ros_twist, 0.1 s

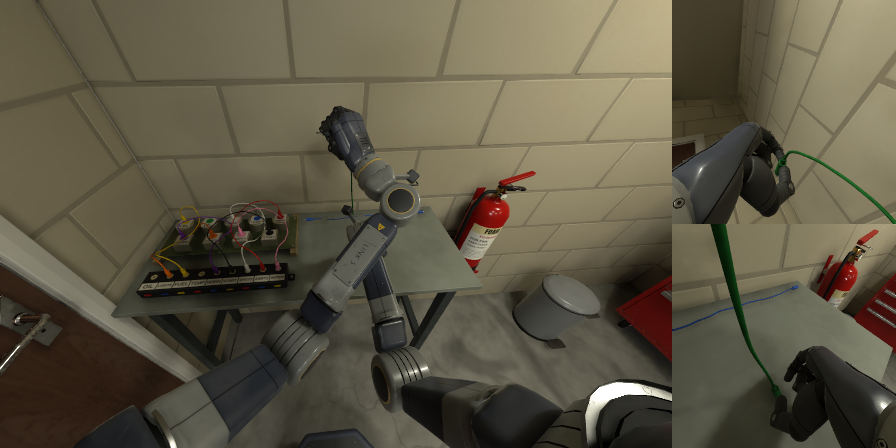R 624 -144 33, 24 27 -93, 45 -88 -14, 11, tips 17 28 106, 18 66 108, 7 44 75, -10 40 66, -22 39 60. L 621 -30 451, 77 61 -20, -26 0 -97, 0, tips 18 -36 105, 19 -56 107, 7 -45 63, -10 -43 56, -22 -42 50. Base. Camera 118 -8 624, 75 -6 -66, -8 -100 0

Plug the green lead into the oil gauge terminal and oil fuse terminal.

right_twist: {linear: {x: 0.020, y: 0.019, z: -0.054}, angular: {x: -0.03, y: 0.02, z: -0.02}}
right_gripper: {position: 0.012}
right_thumb: {thumb_x: 0.000, thumb_y: 0.000, thumb_z: 0.000}
right_index: {index_x: 0.000, index_y: 0.000, index_z: 0.000}
right_middle: {middle_x: 0.000, middle_y: 0.000, middle_z: 0.000}
right_ring: {ring_x: 0.000, ring_y: 0.000, ring_z: 0.000}
right_little: {little_x: 0.000, little_y: 0.000, little_z: 0.000}
left_twist: {linear: {x: 0.000, y: 0.000, z: 0.000}, angular: {x: 0.00, y: 0.00, z: 0.00}}
left_gripper: {position: 0.000}
left_thumb: {thumb_x: 0.000, thumb_y: 0.000, thumb_z: 0.000}
left_index: {index_x: 0.000, index_y: 0.000, index_z: 0.000}
left_middle: {middle_x: 0.000, middle_y: 0.000, middle_z: 0.000}
left_ring: {ring_x: 0.000, ring_y: 0.000, ring_z: 0.000}
left_little: {little_x: 0.000, little_y: 0.000, little_z: 0.000}
cmd_vel: {linear: {x: 0.000, y: 0.000}, angular: {z: 0.00}}
